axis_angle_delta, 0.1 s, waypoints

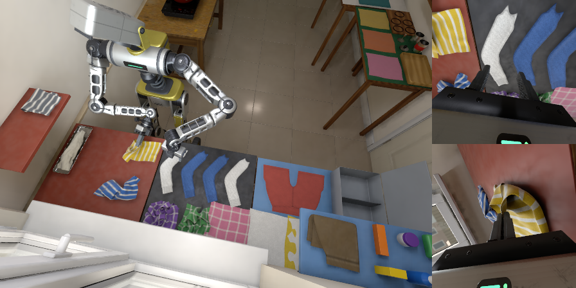R 355 -16 831, 84 -20 -50, -49 12 -86, 2. L 414 256 943, 5 -9 -99, 19 98 -8, 59. Base. Camera 779 552 1980, -43 -9 -90, -24 97 2

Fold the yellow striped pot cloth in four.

right position: -0.4 4.2 0.2; rotation: -0.01 0.02 1.00 2.9; gripper: 0.0
left position: 0.0 0.0 0.0; rotation: 0.60 0.12 -0.79 0.5
base: 0.0 0.0 0.0
